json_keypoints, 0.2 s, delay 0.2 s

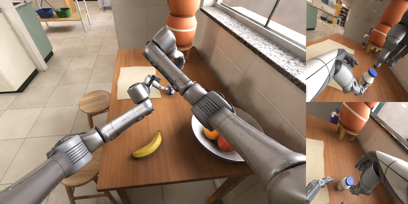R 828 -182 160, 0 0 -100, 70 -72 0, 59, tips 12 13 134, 25 88 136, 6 89 135, -11 89 131. L 807 -128 90, 30 -81 -50, -94 -35 0, 73, tips 11 -6 134, 25 -95 135, 6 -95 135, -11 -96 131. Camera 139 -9 603, 71 -7 -70, -10 -100 0
{"right": {"points": [827.7, -181.3, 279.7, 800.1, -153.2, 159.6, 855.2, -210.0, 159.7], "thumb": [12.5, 13.3, 133.9], "index": [24.8, 88.4, 135.6], "middle": [6.5, 88.8, 135.2], "ring": [-11.3, 89.5, 131.4]}, "left": {"points": [770.2, -30.7, 149.5, 763.2, -144.4, 89.8, 849.9, -112.0, 89.6], "thumb": [11.3, -6.2, 134.3], "index": [24.5, -94.6, 135.0], "middle": [6.4, -95.3, 135.1], "ring": [-11.3, -96.0, 131.2]}}

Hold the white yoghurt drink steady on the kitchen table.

{"right": {"points": [826.3, -182.2, 274.2, 798.9, -154.2, 154.1, 853.8, -210.8, 154.2], "thumb": [12.6, 13.4, 133.9], "index": [24.7, 88.5, 135.6], "middle": [6.5, 88.2, 135.4], "ring": [-11.4, 89.3, 131.3]}, "left": {"points": [778.4, -60.8, 132.2, 777.9, -172.0, 72.5, 851.6, -144.5, 72.4], "thumb": [12.7, -13.7, 133.6], "index": [24.5, -85.0, 135.0], "middle": [6.4, -86.6, 135.1], "ring": [-11.2, -87.3, 131.2]}}
